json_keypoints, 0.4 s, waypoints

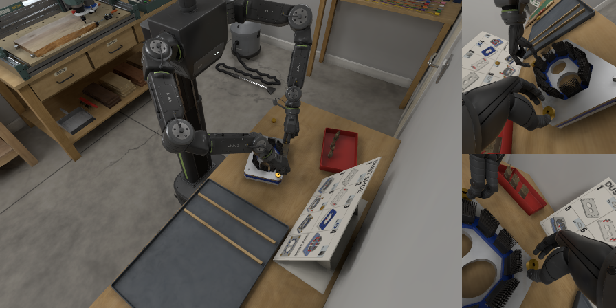R 549 -119 920, -2 -1 -100, 89 45 -2, 28, tips 13 19 105, 20 59 105, 5 60 106, -8 34 52, -18 33 47. L 490 56 923, 0 0 -100, -48 87 0, 27, tips 13 -20 104, 21 -59 106, 6 -60 106, -8 -34 50, -18 -34 46. Base. Camera 831 -752 1873, -40 48 -78, 80 59 -5
{"right": {"points": [551.4, -117.3, 1039.6, 527.8, -129.4, 920.1, 570.6, -107.6, 919.1], "thumb": [12.8, 18.8, 104.7], "index": [20.2, 59.3, 105.4], "middle": [5.0, 59.6, 105.7], "ring": [-8.2, 34.2, 51.7], "little": [-17.8, 32.7, 47.3]}, "left": {"points": [489.9, 56.6, 1043.1, 478.4, 76.9, 923.1, 501.2, 35.7, 923.2], "thumb": [12.8, -19.9, 104.2], "index": [20.5, -59.2, 105.7], "middle": [5.7, -59.9, 105.6], "ring": [-8.3, -34.0, 50.4], "little": [-18.5, -33.7, 45.6]}, "base": [0.0, 0.0, 0.000]}

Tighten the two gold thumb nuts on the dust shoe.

{"right": {"points": [554.1, -120.5, 1041.0, 545.6, -143.7, 921.2, 562.1, -98.9, 920.9], "thumb": [13.0, 19.0, 104.7], "index": [20.2, 59.4, 105.4], "middle": [4.1, 59.9, 105.8], "ring": [-8.2, 34.1, 54.2], "little": [-17.6, 32.7, 47.5]}, "left": {"points": [488.6, 58.2, 1040.7, 465.8, 65.7, 920.7, 511.7, 51.6, 920.7], "thumb": [12.4, -20.5, 104.3], "index": [19.5, -59.2, 105.7], "middle": [5.7, -59.7, 105.7], "ring": [-8.5, -34.0, 53.9], "little": [-17.4, -32.9, 49.4]}, "base": [0.7, 0.1, 0.000]}
